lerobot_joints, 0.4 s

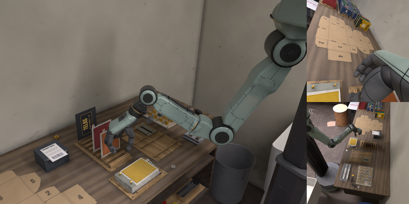R joints -50 19 102 11 -87 -13, 412 481 154, -4 -2 -100, 40 92 -3, 41, tips 20 26 149, 31 87 150, 8 84 150, -13 48 80. Torso joints 756. Base. Camera -426 928 899, 71 -52 -48, -57 -82 3
{"j1.pos": -49.6, "j2.pos": 18.8, "j3.pos": 102.3, "j4.pos": 11.0, "j5.pos": -87.5, "j6.pos": -13.4, "grip.pos": 35, "thumb_x.pos": 19.5, "thumb_y.pos": 26.0, "thumb_z.pos": 148.7, "index_x.pos": 30.6, "index_y.pos": 87.2, "index_z.pos": 149.9, "middle_x.pos": 8.3, "middle_y.pos": 84.4, "middle_z.pos": 149.8, "ring_x.pos": -13.3, "ring_y.pos": 48.1, "ring_z.pos": 79.7, "t1.pos": 756.4, "forward.pos": 0.0, "left.pos": 0.0, "turn_left.pos": 0.0}

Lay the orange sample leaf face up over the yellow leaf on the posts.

{"j1.pos": -49.1, "j2.pos": 21.2, "j3.pos": 102.7, "j4.pos": 5.9, "j5.pos": -89.5, "j6.pos": -5.1, "grip.pos": 11, "thumb_x.pos": 19.6, "thumb_y.pos": 41.7, "thumb_z.pos": 148.8, "index_x.pos": 30.6, "index_y.pos": 72.8, "index_z.pos": 150.0, "middle_x.pos": 8.3, "middle_y.pos": 72.5, "middle_z.pos": 149.9, "ring_x.pos": -13.3, "ring_y.pos": 48.1, "ring_z.pos": 79.8, "t1.pos": 756.4, "forward.pos": 0.0, "left.pos": 0.0, "turn_left.pos": 0.0}
